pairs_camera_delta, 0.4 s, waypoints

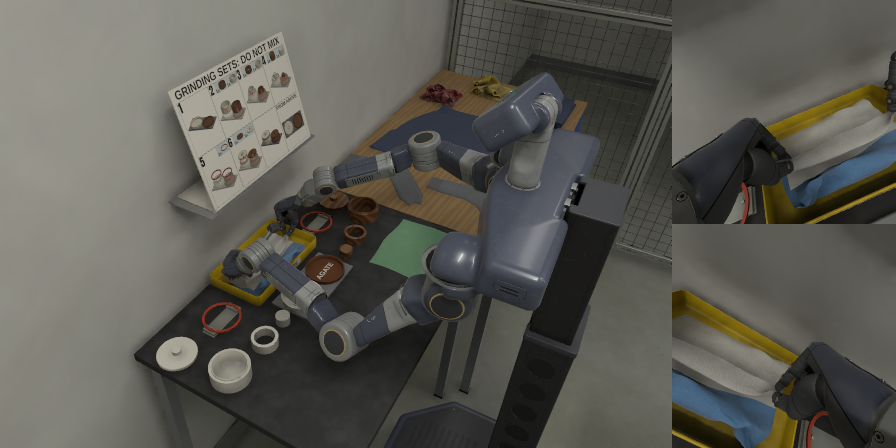R -160 21 1747, -11 85 51, -87 -33 37, 0, tips 15 31 124, 18 46 124, 7 44 67, -10 42 60, -21 41 54. L -252 139 1595, 15 54 83, 87 33 -37, 0, tips 15 -41 124, 16 -53 126, 6 -45 63, -10 -43 56, -22 -42 51. Base. Camera 1170, 1 -78 -63

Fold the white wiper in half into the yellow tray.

R: position x=+1 y=+12 z=+10 rotation rx=-1.4 ry=+1.4 rz=-1.7 thumb thumb_x=+1 thumb_y=+4 thumb_z=-1 index index_x=+0 index_y=-3 index_z=-1 middle middle_x=+0 middle_y=+0 middle_z=+0 ring ring_x=+0 ring_y=+0 ring_z=+0 little little_x=+0 little_y=+0 little_z=-1 | L: position x=+1 y=+11 z=+7 rotation rx=-1.7 ry=+1.5 rz=-2.0 thumb thumb_x=+1 thumb_y=-12 thumb_z=-4 index index_x=+2 index_y=+13 index_z=-5 middle middle_x=+0 middle_y=+0 middle_z=+0 ring ring_x=+0 ring_y=+0 ring_z=+0 little little_x=+1 little_y=+1 little_z=+1 | base forward=+0 left=+0 turn_left=+0.0
